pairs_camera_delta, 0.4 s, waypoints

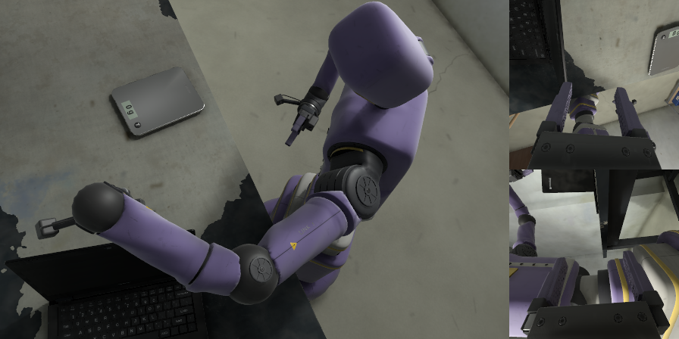R 109 -99 1110, -50 75 -43, -14 42 90, 68. L -223 79 666, -13 17 98, -14 -98 15, 52. Camera 951, 14 -42 -90

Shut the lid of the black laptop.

R: position x=+0 y=-1 z=+0 rotation rx=+0.0 ry=-0.1 rz=+0.0 | L: position x=+4 y=+24 z=+12 rotation rx=-24.4 ry=-0.4 rz=-6.1
